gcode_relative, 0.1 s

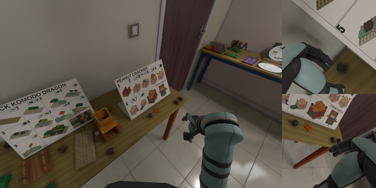R 360 -188 972, -3 0 -100, 100 0 -3, 81, tips 13 -10 103, 18 89 104, 3 90 105. L 277 700 889, -1 0 -100, -81 -59 1, 41, tips 13 -13 105, 18 -66 105, 3 -66 105. Base. Head 2 40. Camera 117 6 1418, 71 3 -70, 4 -100 0

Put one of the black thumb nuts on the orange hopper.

T2 G91 G1 X7.6 Y13.9 Z-9.8 A0.0 B0.0 C0.0 S40.9
